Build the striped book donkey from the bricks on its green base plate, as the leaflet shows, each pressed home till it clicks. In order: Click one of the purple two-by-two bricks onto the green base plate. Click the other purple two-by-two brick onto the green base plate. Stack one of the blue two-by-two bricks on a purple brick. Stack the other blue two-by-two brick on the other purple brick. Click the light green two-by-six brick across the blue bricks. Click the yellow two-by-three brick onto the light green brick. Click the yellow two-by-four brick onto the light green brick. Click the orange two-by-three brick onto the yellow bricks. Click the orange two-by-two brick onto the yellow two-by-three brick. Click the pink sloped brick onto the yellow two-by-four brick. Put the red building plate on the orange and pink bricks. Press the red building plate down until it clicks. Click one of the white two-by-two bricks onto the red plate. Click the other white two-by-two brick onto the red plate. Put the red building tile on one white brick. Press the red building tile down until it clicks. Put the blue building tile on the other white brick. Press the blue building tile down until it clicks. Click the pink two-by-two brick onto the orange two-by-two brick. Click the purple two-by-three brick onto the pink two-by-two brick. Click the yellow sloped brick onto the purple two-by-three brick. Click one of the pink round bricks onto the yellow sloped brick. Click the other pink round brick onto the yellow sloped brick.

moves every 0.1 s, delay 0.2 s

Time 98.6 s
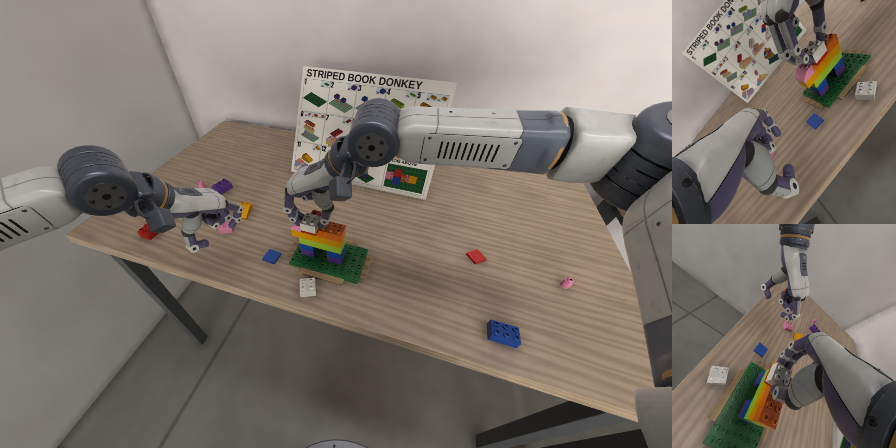C545 R485590344499600503405498531031t515523624i523569625m507569625r490543556l478542551e587538314 L439599341500600500438500422030t516484607i516422608m506456574r490460566l479461559e362551267 E498546

R498468491500516500500t500494500i500505500m500506500r500499504l500499504e498468493
R498474485499527500500t500499500r500498506l500499503
R497483481499534500500r500498505l500501504
R497491479499536500500r500499504l501499504
R496498478499537500500l501499504
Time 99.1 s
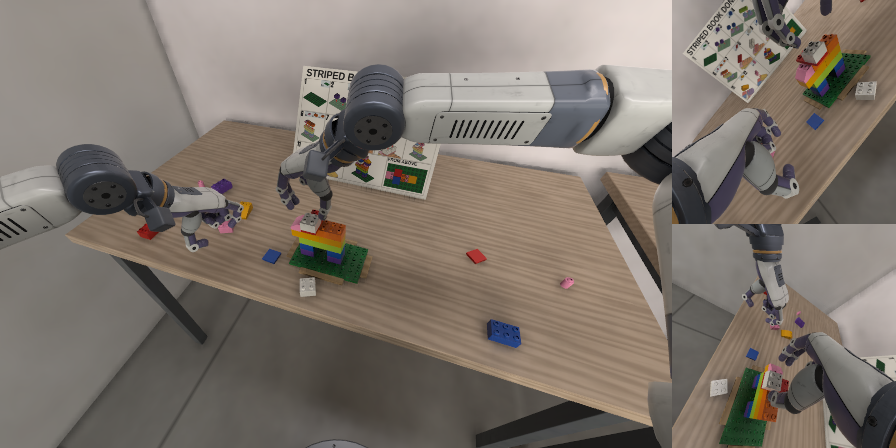C545 R484577337500600502425499566048t515515624i523578625m507578625r490540564l478540556e586524311 L439599341500600500438500422030t516484607i516422608m506456574r490460566l479461559e362551267 E498546

R496503477499536500500r500500502e470476500
R496510478499536500500e464479502
R497518480499534500500i501501500e461486504
R497534485499528500500e461499508
R498548491499520500500
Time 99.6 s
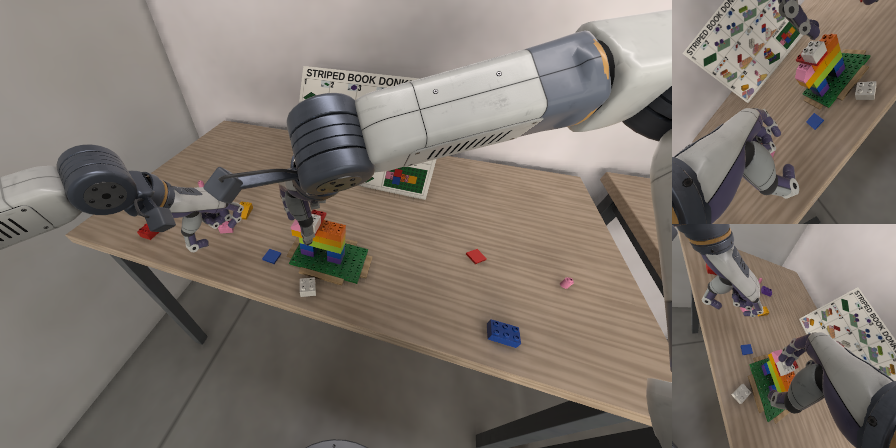C545 R482580327500600501473499596048t515515624i523578625m507578625r490540566l479539560e570513311 L439599341500600500438500422030t516484607i516422608m506456574r490460566l479461559e362551267 E498546

R500556496500510500500
R501557498500504500500
R500548499e487526511
R500535500
R500519500
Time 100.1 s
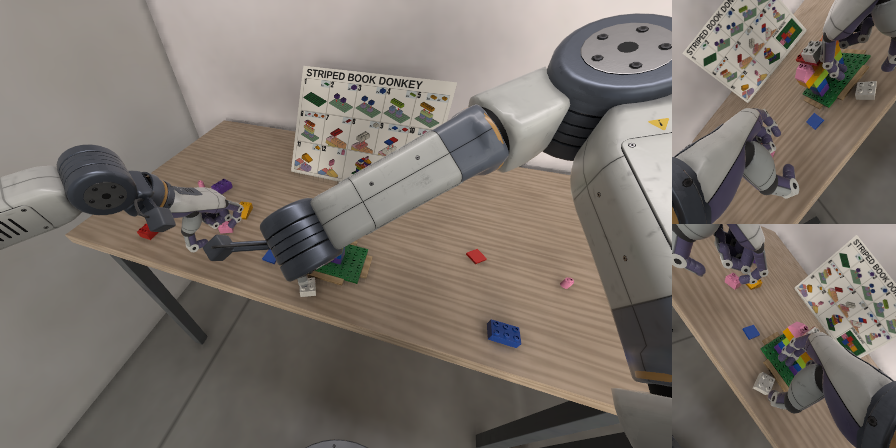C545 R482608325500600500491500600048t515515624i524578625m507578625r490540566l479539560e558524318 L439599341500600500438500422030t516484607i516422608m506456574r490460566l479461559e362551267 E498546

hold
hold
hold
R501505499t500505500i500495500m500495500
R502511498
R502515498t500505500m500495500
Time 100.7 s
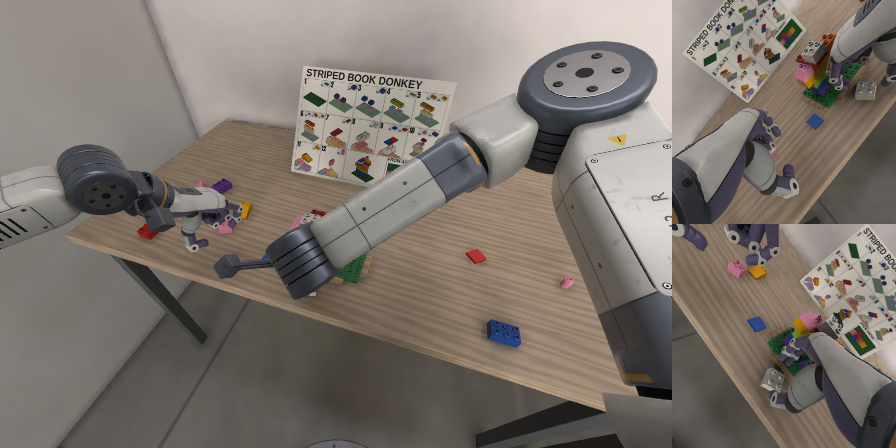C545 R482612325500600500491500600046t515516624i524577625m507577625r490540566l479539560e557528319 L439599341500600500438500422030t516484607i516422608m506456574r490460566l479461559e362551267 E498546

R501514499t500504500i500496500m500495500
R500509500t500504500i500496500m500495500
Rt500504500i500496500m500495500
Rt500504500i500496500m500495500
Rt500504500i500496500m500495500
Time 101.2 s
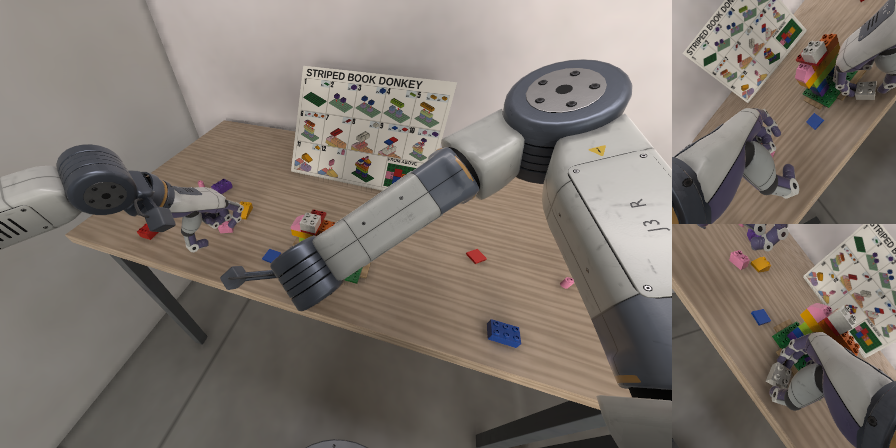C545 R482617324500600500491500600031t515523624i524570625m507569625r490540566l479539560e556531320 L439599341500600500438500422030t516484607i516422608m506456574r490460566l479461559e362551267 E498546

Rt500499500i500496501m499500500
R500498500t500502499i499500500m500498499
R500486500t501514496i499496498m499493497r500500498l500500499
R500470500t502527492i498491496m500488495r500500497l501500497e507479494
R500455500t503532489i498486496m499484494e510469490
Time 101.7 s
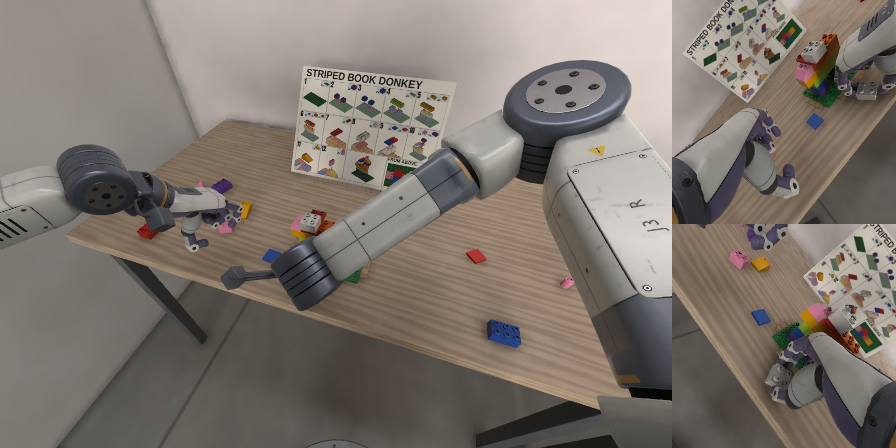C545 R483615324500600500492500600028t515524624i524568625m506567625r490540566l479539559e557530320 L439599341500600500438500422030t516484607i516422608m506456574r490460566l479461559e362551267 E498546

R500446500r500500497l501501497e513466487
R500440500r500500497l501500497e515466485
R500440502500498500500l500500498e517469484
R501444509500488500500t502530489i499485495r500500497l500500498e528478485
R503453517499477500500e538491488
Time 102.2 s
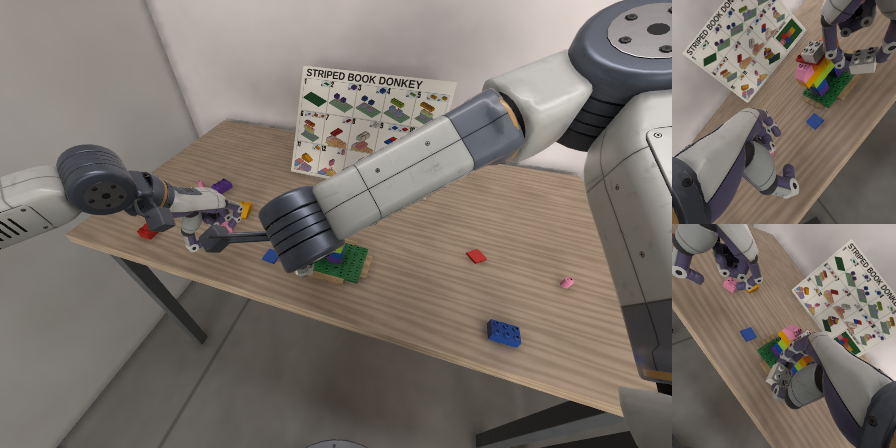C545 R483591324500600500491500600026t516526624i523567625m506566625r490540561l479539555e563514313 L439599341500600500438500422030t516484607i516422608m506456574r490460566l479461559e362551267 E498546

R505466525499471500500m500484493r500501497l500501498
R506477530500468501500
R506489532500466500500
R506495533500466500500i498486496r500501498l500501499
R506503532500466500500
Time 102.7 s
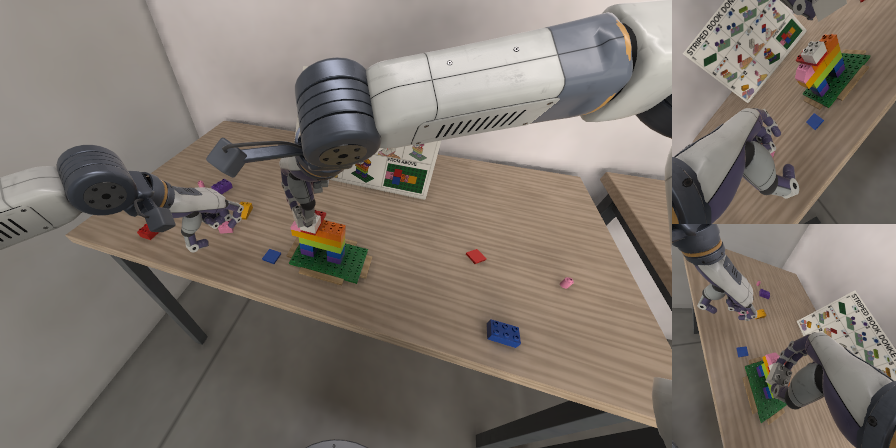C545 R485571337500600500444500583026t515526624i524567625m507566625r490541558l479540552e582517310 L439599341500600500438500422030t516484607i516422608m506456574r490460566l479461559e362551267 E498546

R506509531501467501500e512530506
R506517528501468501500r499502499l500501499
R505522523501472501500
R503527514500481500500
R501526506500491500500
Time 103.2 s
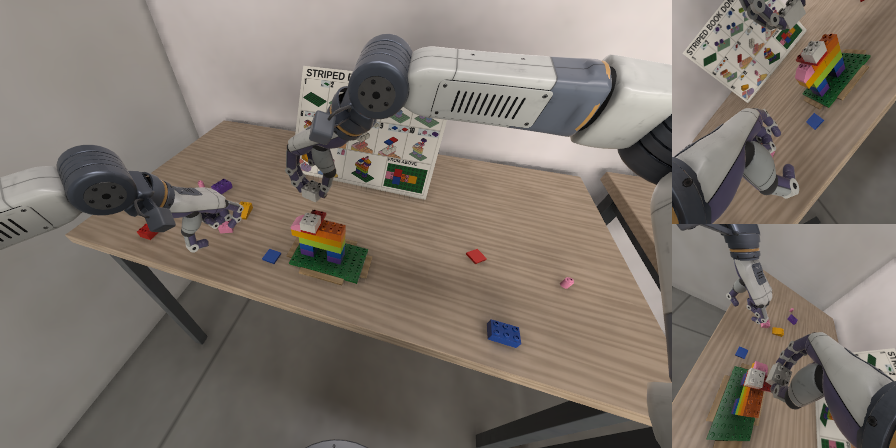C545 R487575351500600500410500544026t515526624i524567625m507566625r490543556l478542551e587533313 L439599341500600500438500422030t516484607i516422608m506456574r490460566l479461559e362551267 E498546

R500520501
R500513500
R500508499
R500506500
R500504500
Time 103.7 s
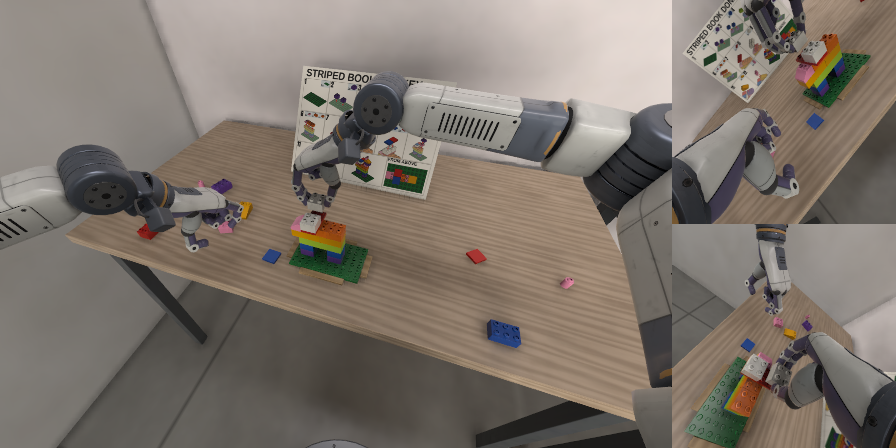C545 R488586353500600500405500532026t515526624i524567625m507566625r490543556l478542551e587540315 L439599341500600500438500422030t516484607i516422608m506456574r490460566l479461559e362551267 E498546

R500503500
hold
hold
hold
R498501496501499500500e501496499
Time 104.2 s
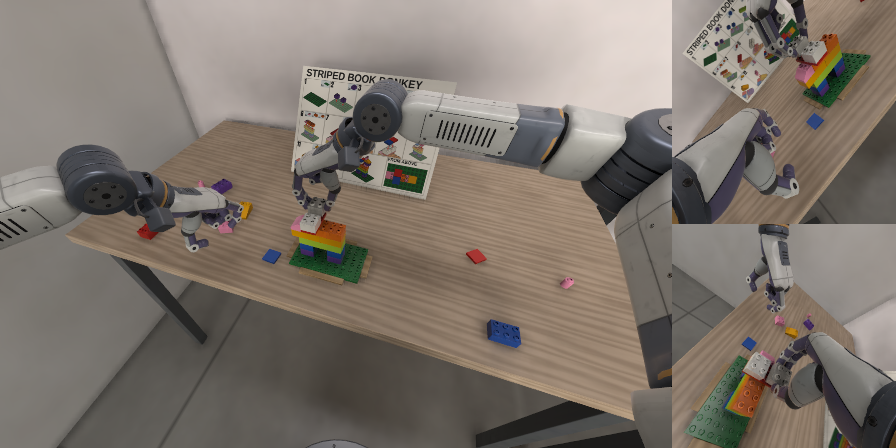C545 R488587353500600500405500532026t515526624i524567625m507566625r490543556l478542551e587540315 L439599341500600500438500422030t516484607i516422608m506456574r490460566l479461559e362551267 E498546

R497502493502498500500
R498502495502498500500
R499502498
R500503500
hold
R500503500
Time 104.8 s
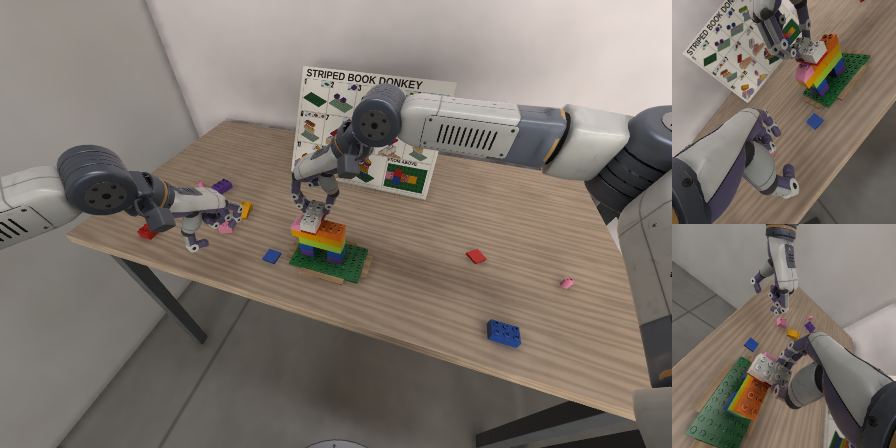C545 R487588351500600502405499530026t515526624i524567625m507566625r490543556l478542551e587540314 L439599341500600500438500422030t516484607i516422608m506456574r490460566l479461559e362551267 E498546

R500504500
R500506500
R500508500
R500511500
R500513500
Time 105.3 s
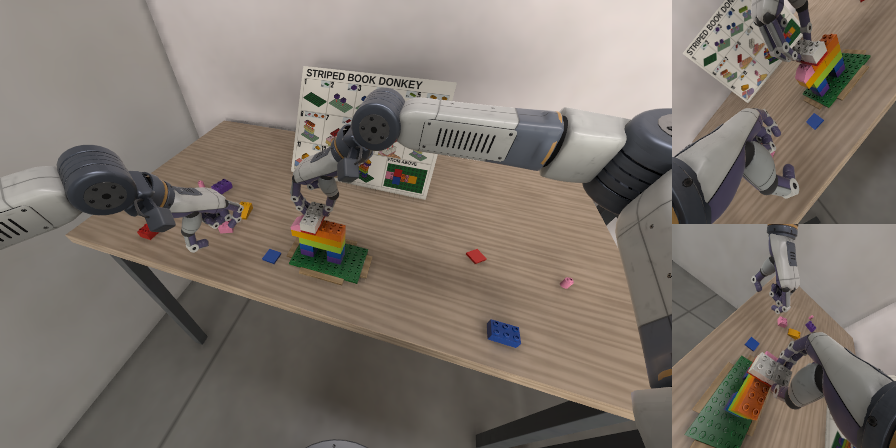C545 R487590352499600502405499530025t515526624i524567625m507566625r490543556l478542551e587541315 L439599341500600500438500422030t516484607i516422608m506456574r490460566l479461559e362551267 E498546

R500511500
R501511500
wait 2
R500505500t501516496i499493498m499492497
R500501500500500500500t500499500i500499500m500499500
R500500500t500498500i500502500m500502500
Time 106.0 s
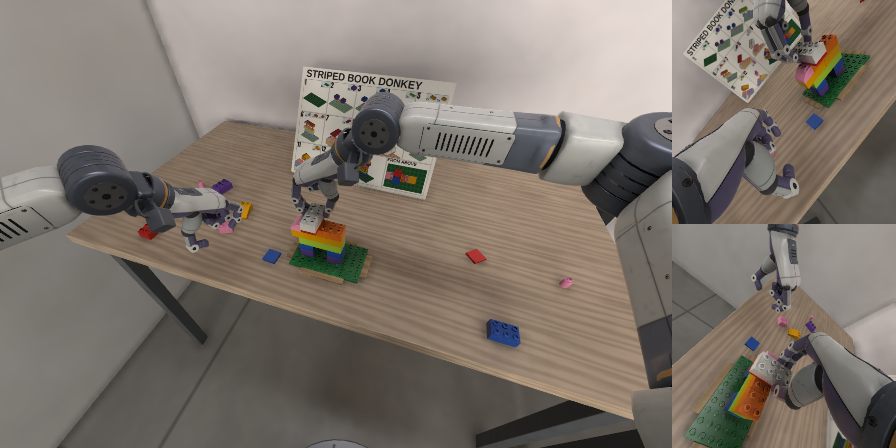C545 R487590352499600503405498530025t515526624i524566625m507566625r490543556l478542551e587541315 L439599341500600500438500422030t516484607i516422608m506456574r490460566l479461559e362551268 E498546

R501499500t500497500i500504500m500504500
R501489500t500492500i500509500m500509500r500499502l500499501
R500479500i500509500m500509500r501496504l501497503
R499475500t500496500i500504500m500505500r500499505l500499504e500487498
R499479500r500499503l501499503e499486498
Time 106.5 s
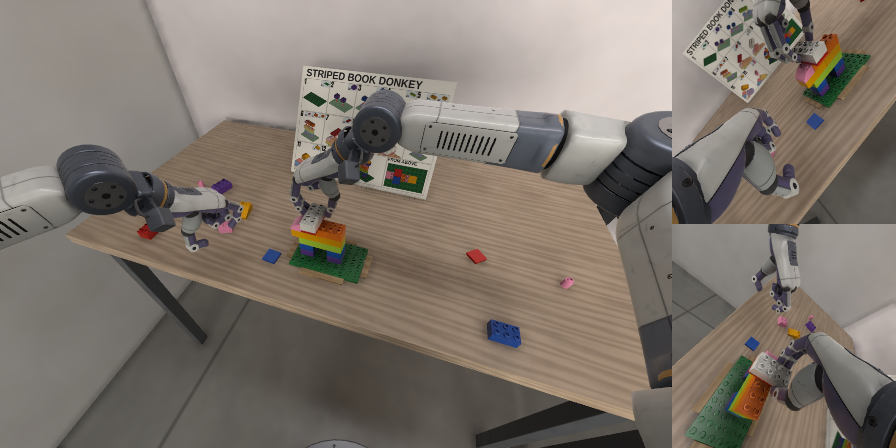C545 R487587351499600503405498530039t515519624i524574625m507573625r490542557l478541551e587539314 L439599341500600500438500422030t516484607i516422608m506456574r490460566l479461559e362551267 E498546

R500487500t500501500r500501505l501499505e499491499
hold
Rl500500504
Rr500500502
hold
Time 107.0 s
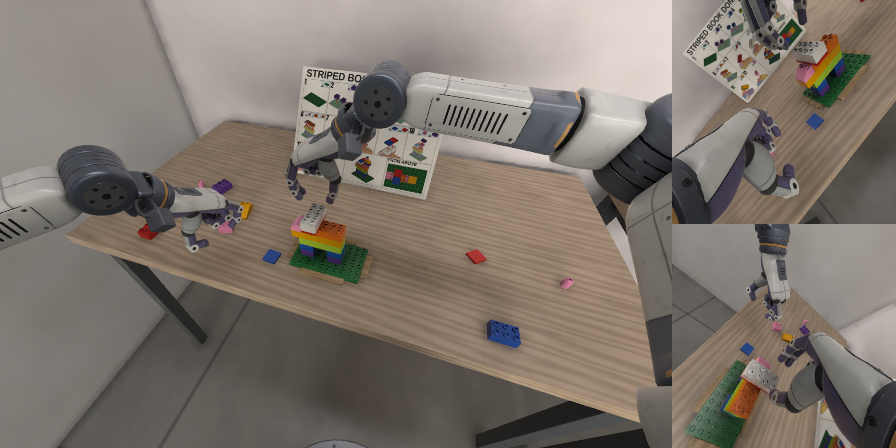C545 R487580351499600503405498530044t515517624i524576625m507576625r490541564l479539558e587536314 L439599341500600500438500422030t516484607i516422608m506456574r490460566l479461559e362551267 E498546

Ri500502501m499499500
Rt500493501i498509502m499491497
Rt500483501i495519501m498475479r500499500
Rt500475499i494521499m500469459
Rt501478498i494518498m501479460r500499501
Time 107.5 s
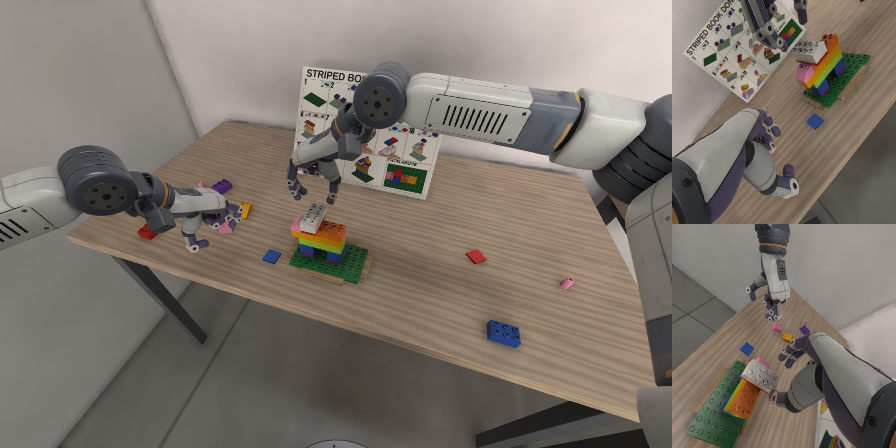C545 R487581351499600503405498530050t515510625i522586627m505564619r490541565l478539560e587536314 L439599341500600500438500422030t516484607i516422608m506456574r490460566l479461559e362551267 E498546

Ri496512497
Rm500500489
Ri499502499m500501494
hold
hold
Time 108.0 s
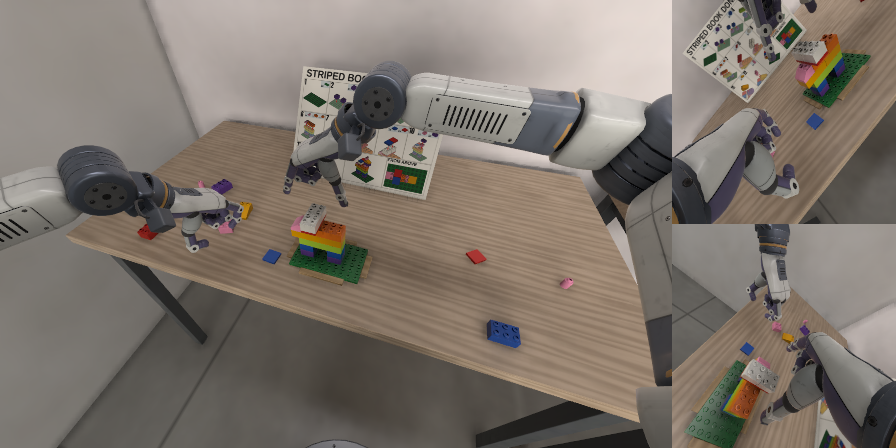C545 R487581351499600503405498530071t515488623i515606624m506544576r490540566l478539560e587536314 L439599341500600500438500422030t516484607i516422608m506456574r490460566l479461559e362551267 E498546

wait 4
R502499500t500502501i500498501 L502500501500499500500
R513493499500496500500t500515501i500483499 L511498503500495500500
R528488498500492500500t500511501i500482497 L522498505500491500500
R546491498500490500500t500512501i500486493 L534507508500488500500
R558498497499488500500t500505499i501489484 L540518509500487500500e522503539
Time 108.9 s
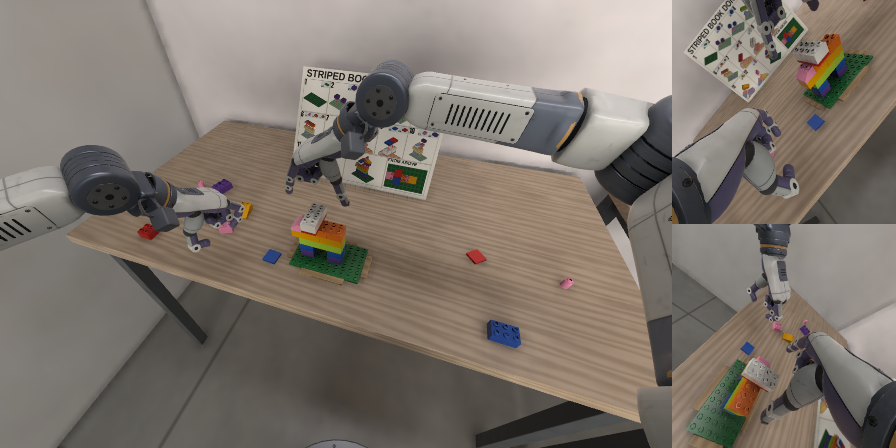C545 R491579351499600503404498527059t515495624i515593624m506544575r490540566l478539560e592537312 L442599342500600500441500419030t516484607i516422608m506456574r490460566l479461559e364551271 E498546

R563505496499487500500t500503497i500496492e539514476 L536529508500488500500
R564508496499487499500t500505493i500496492e537513474 L528532506500490500500
R565511495499487499500t500510486e534513473 L518531503500493500500
R564514496499487499500t501512490i500497500 L509525502500496500500
R564517496499488499500t500510501i501492497m500500498r500501498l501500498 L503515501
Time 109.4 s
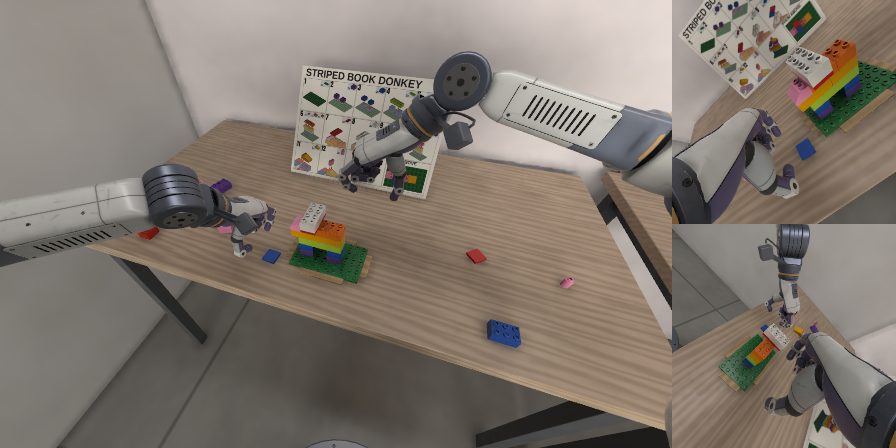C545 R524580349499600502400499503037t516510618i516579609m506544574r490540566l478539560e611544299 L459612346500600500460500409030t516484607i516422608m506456574r490460566l479461559e374556287 E498546

R564520496499488499500t499498500i500500498m500499500r499500500l501500500
R562523496499488500500t500500494i500502500e519510477
R561526497499488499500t500499491i499504500m500500501r500500501l500500501
R559531497499488499500i500501500
R554536497499488499500
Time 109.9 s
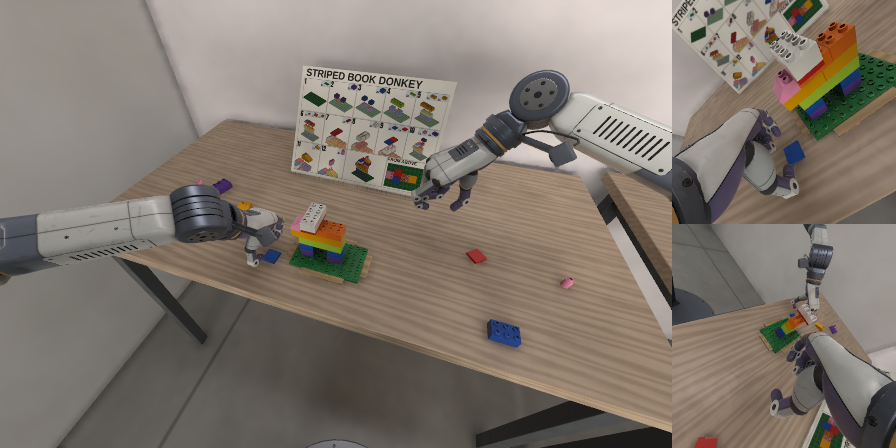C545 R557591347499600501402499482029t516516610i516578608m506543574r490540566l479539560e623551286 L460616346500600500461500408030t516484607i516422608m506456574r490460566l479461559e375558288 E498546

R545542497499489499500t500500499
R533544498500491499500
R518540499500494499500e500508499
R507532500
R501518500
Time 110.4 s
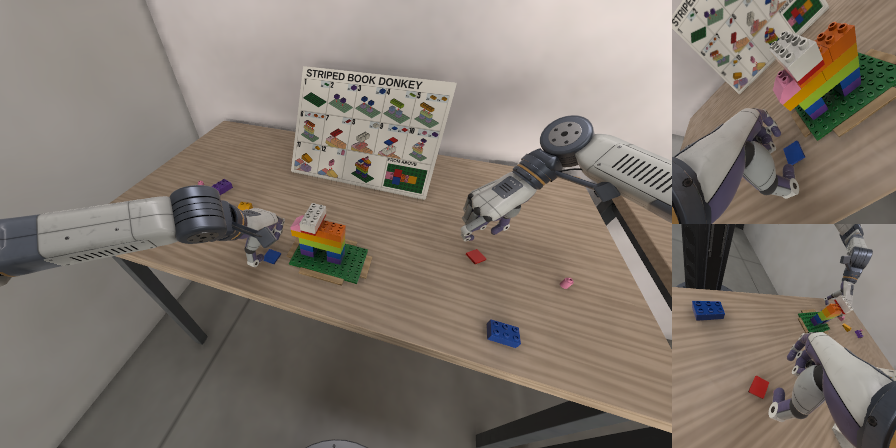C545 R577609345499600500406499466030t516516607i516578607m506544574r490540566l479539560e625557282 L460616346500600500461500408030t516484607i516422608m506456574r490460566l479461559e375558288 E498546

R500507500
hold
hold
hold
R501510500t500504499i500495500
R502519500
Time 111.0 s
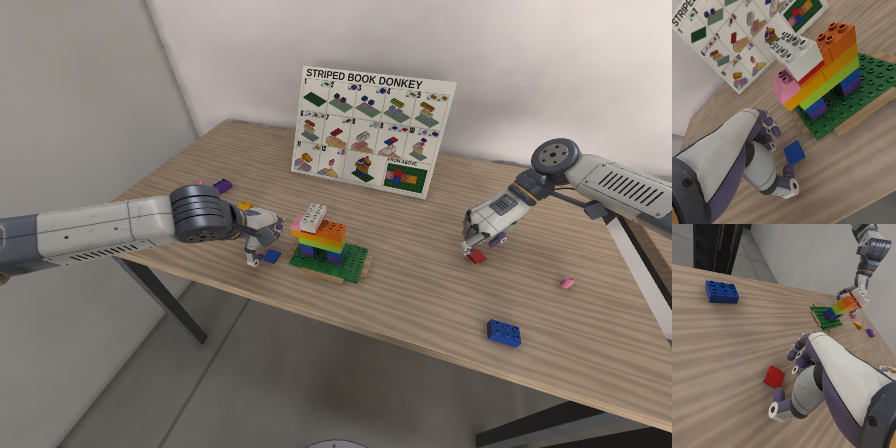C545 R578616345500600500406500465030t516516607i516578607m506544574r490540566l479539560e625558282 L460615346500600500461500408030t516484607i516422608m506456574r490460566l479461559e375558288 E498546

R502519500t501506499i501495500
R501513500i501495500
R500508500i501495500
R500505500i500495500
Rt500501500i500496500
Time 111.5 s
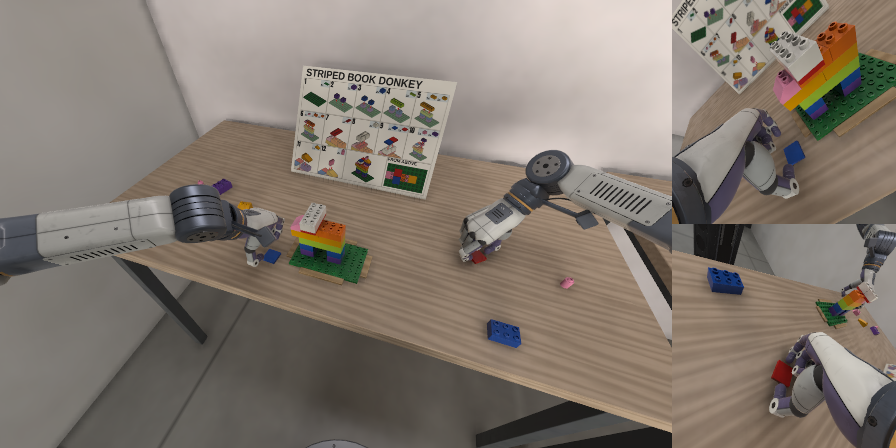C545 R578623345500600500406500465020t517522606i517571607m506544574r490540566l479539560e624561282 L460616346500600500461500408030t516484607i516422608m506456574r490460566l479461559e375558288 E498546

R501503500t500503501i500496501
Rt500499500i500500501
Rt500502500i500498500m500500499r500500499l500500499
Rt500505498i501496498m500500497r500500497l500500497
Rt500507498i501494498
Rm500500497r500500497l501500497
Ri501493498m500500497r500500497l501501498
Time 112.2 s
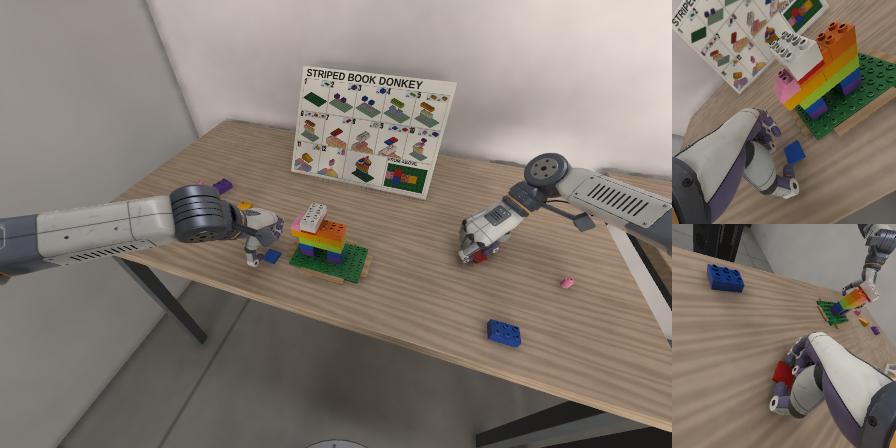C545 R578623345500600500406500465016t517525606i517567607m506544572r490540564l479539557e624561283 L460616346500600500461500408030t516484607i516422608m506456574r490460566l479461559e375558288 E498546

Rm500500497r500500497l501501498
R501500499
R501496499t500506498m500500497r500500497l500500498
R499485500 L500500500
R496470501500501500500i501492498m500500497r500501497l500500498
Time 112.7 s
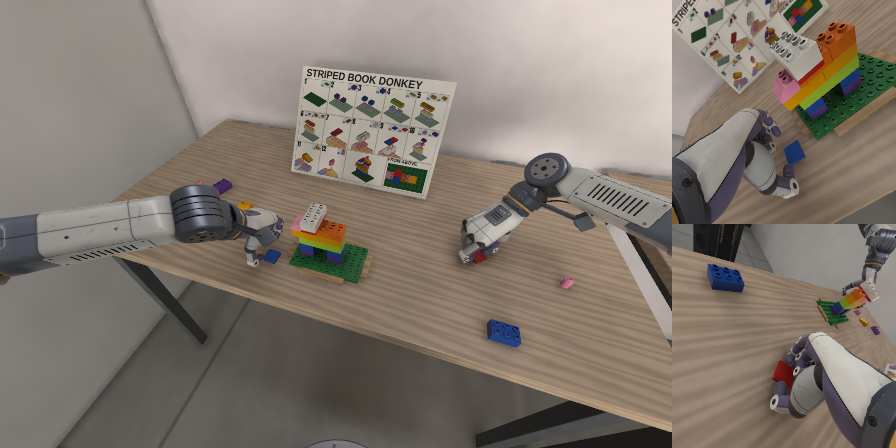C545 R578623345500600500406500465015t517525606i517568607m506544568r490540561l479540555e625561282 L460616346500600500461500408030t516484607i516422608m506456574r490460566l479461559e375558288 E498546

R487459501500503500500e501485501
R474453502499507500500i501492497m500500497l500501498
R459452503498511499500m500501498r499501499
R449457503498512500500
R443464504498512500500e488488518
